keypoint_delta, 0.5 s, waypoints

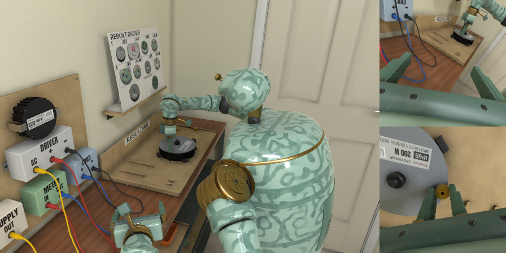R -72 598 1117, 0 100 0, 9 0 -100, 24. L -125 530 618, -16 19 97, 98 -10 18, 110. Base. Camera 677, 1 40 92, 100 -3 0

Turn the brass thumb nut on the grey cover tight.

R500500499499501516502501486 L500500500 B500500500
